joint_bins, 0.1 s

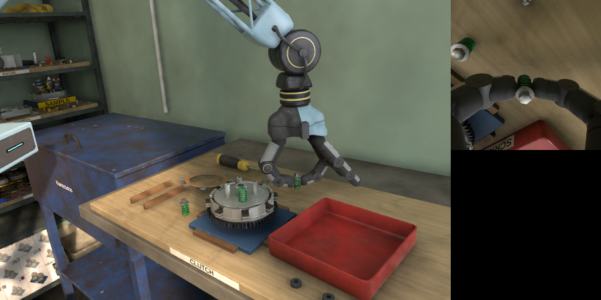R joints -4 47 6 86 -6 46 4, 819 103 48, 2 0 -100, 99 14 2, 13, tips 0 -21 158, 30 113 167, 0 15 160, -30 116 165. Torso joints 498. Camera 723 -590 371, -7 94 -32, 100 5 -7

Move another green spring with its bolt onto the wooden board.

128 129 128 128 127 126 127 0 128 128 128 128 128 128 128 128 128 128 128 128 128
